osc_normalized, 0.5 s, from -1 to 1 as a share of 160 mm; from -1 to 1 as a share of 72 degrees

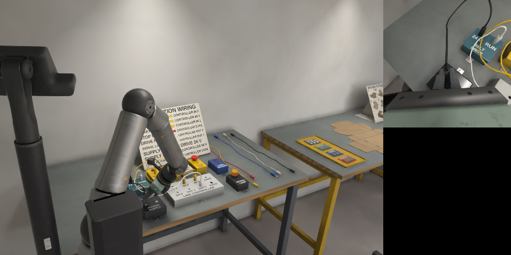R 322 -257 75, 44 44 -79, 70 -71 -1, 12. Base. Camera -748 166 882, 79 -47 -39, -50 -87 3

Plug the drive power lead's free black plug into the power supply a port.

[0.001, 0.001, -0.109, 0.000, 0.000, 0.000, 0.99, 0.000, 0.000, 0.000]
